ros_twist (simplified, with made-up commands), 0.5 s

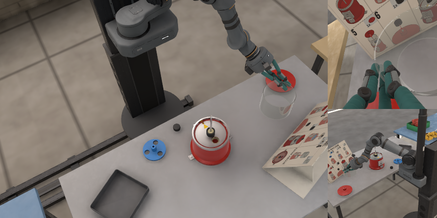R 599 445 142, 66 41 -62, 53 -85 0, 11. Base. Camera 1151 -307 1305, -52 18 -83, 47 87 -11

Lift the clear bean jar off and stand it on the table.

twist: {linear: {x: -0.003, y: 0.027, z: -0.081}, angular: {x: 0.00, y: 0.00, z: 0.04}}
gripper: {position: 0.000}
cmd_vel: {linear: {x: 0.000, y: 0.000}, angular: {z: 0.000}}
